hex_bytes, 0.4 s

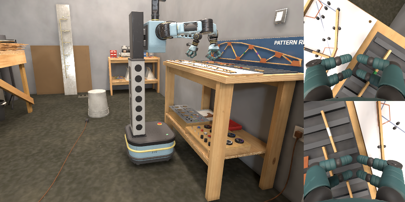R 511 109 1574, -2 94 -34, -100 -1 2, 7, tips 19 -12 109, 19 12 109, -19 12 109, -19 -12 109. L 385 109 1942, -26 94 23, 69 1 72, 8, tips 19 12 109, 19 -12 109, -19 -12 109, -19 11 109. Base. Camera 998, 0 28 96, 100 0 0

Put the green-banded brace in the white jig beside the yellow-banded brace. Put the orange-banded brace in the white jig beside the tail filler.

8895628758BF818614EFC800800800800800800800800800800800800760A5080D67A817C42EDC800800800800800800800800800800800800800800800
